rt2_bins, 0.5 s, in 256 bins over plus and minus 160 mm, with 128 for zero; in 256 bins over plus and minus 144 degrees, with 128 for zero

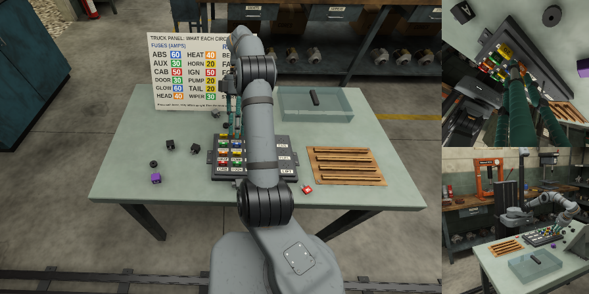R 502 128 71, -58 0 -82, 82 -3 -58, 34. Base. Head 2 54. Camera 13 171 647, 59 2 -81, 3 -100 0

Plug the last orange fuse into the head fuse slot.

0 128 128 117 128 128 128 205 128 128 128 128 128
